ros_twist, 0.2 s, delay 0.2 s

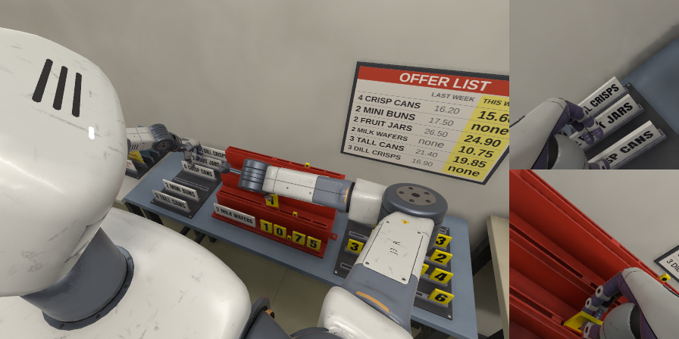R 528 33 950, 5 0 -100, 100 -1 5, 2, tips 15 36 124, 24 52 126, 6 54 125, -10 42 59, -21 41 53. L 631 414 887, 4 0 -100, -100 1 -4, 26, tips 15 -27 124, 24 -68 125, 6 -68 125, -10 -40 66, -21 -39 60. Base. Camera 25 -206 1571, 64 37 -67, 44 -90 -8

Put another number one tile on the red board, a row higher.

right_twist: {linear: {x: 0.000, y: 0.000, z: -0.011}, angular: {x: 0.02, y: 0.01, z: -0.03}}
right_gripper: {position: 0.000}
right_thumb: {thumb_x: 0.000, thumb_y: 0.000, thumb_z: 0.000}
right_index: {index_x: 0.000, index_y: 0.000, index_z: 0.000}
right_middle: {middle_x: 0.000, middle_y: 0.000, middle_z: 0.000}
right_ring: {ring_x: 0.000, ring_y: 0.000, ring_z: 0.000}
right_little: {little_x: 0.000, little_y: 0.000, little_z: 0.000}
left_twist: {linear: {x: 0.000, y: 0.000, z: 0.000}, angular: {x: 0.00, y: 0.00, z: 0.00}}
left_gripper: {position: 0.026}
left_thumb: {thumb_x: 0.000, thumb_y: 0.000, thumb_z: 0.000}
left_index: {index_x: 0.000, index_y: 0.000, index_z: 0.000}
left_middle: {middle_x: 0.000, middle_y: 0.000, middle_z: 0.000}
left_ring: {ring_x: 0.000, ring_y: 0.000, ring_z: 0.000}
left_little: {little_x: 0.000, little_y: 0.000, little_z: 0.000}
cmd_vel: {linear: {x: 0.000, y: 0.000}, angular: {z: 0.00}}
